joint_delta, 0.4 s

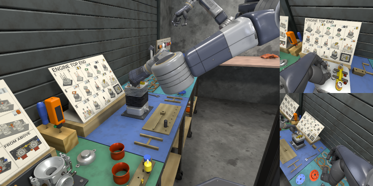R joints 74 87 -43 72 94 -102 -15, 458 -443 466, -6 17 -98, 94 34 0, 12, tips 17 28 106, 18 66 108, 7 44 74, -9 41 66, -21 39 59. L joints 21 62 -91 86 14 -66 125, 603 -8 185, 35 -50 -79, -82 -57 0, 1, tips 15 -35 124, 16 -59 125, 7 -44 64, -10 -41 57, -21 -40 52. Torso joints 672. Base. Camera 231 735 457, 39 -84 -37, -91 -41 -4

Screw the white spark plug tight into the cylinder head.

R500499499501499501500501t501499500i499501500m500500500r500500500l500500500 L555522475499566631391499t506460477i509539476m500499498r500499499l500499499 B500500500
